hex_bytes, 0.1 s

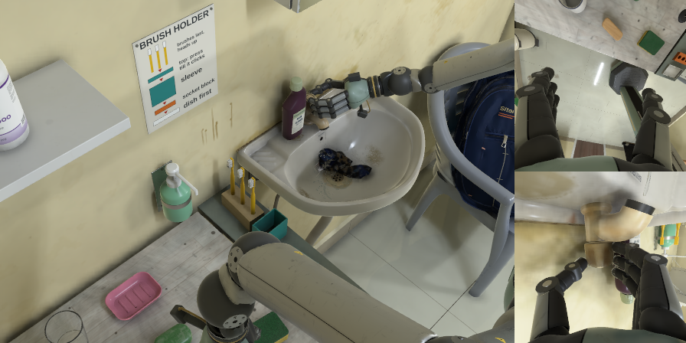R 177 1081 1219, -95 30 2, -2 0 -100, 38, tips 0 -29 145, 23 26 147, 0 27 147, -23 25 147. L -30 921 383, 0 100 0, 53 0 85, 126, tips 0 76 145, 23 -74 147, 0 -74 147, -23 -74 147. Base. Camera 1259, 1 75 66, 100 -1 0

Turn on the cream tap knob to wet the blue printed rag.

800800800800800800B4C8007E78018007EB8008008138018007E7800800800800800800800000800800800800800800800800800800800800800800800
